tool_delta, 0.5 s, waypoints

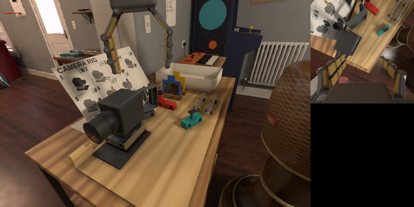R -39 105 367, 2 100 0, 100 -2 2, 114. Camera 394, -3 50 87, 100 6 0

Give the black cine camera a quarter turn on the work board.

R535415568502500561500
